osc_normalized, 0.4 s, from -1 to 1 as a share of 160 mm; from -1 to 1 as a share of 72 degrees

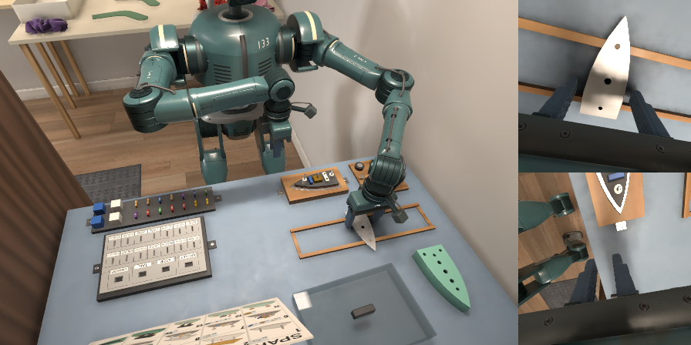R 360 39 152, -1 0 -100, 100 0 -1, 23. L 565 239 22, 0 -1 -100, 0 -100 1, 72. Base. Camera 952 -147 743, -65 15 -74, 23 97 0

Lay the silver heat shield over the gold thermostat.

[0.000, 0.000, 0.000, 0.000, 0.000, 0.000, 0.59, -0.003, -0.005, -0.015, 0.000, 0.000, 0.000, -0.31, 0.000, 0.000, 0.000]
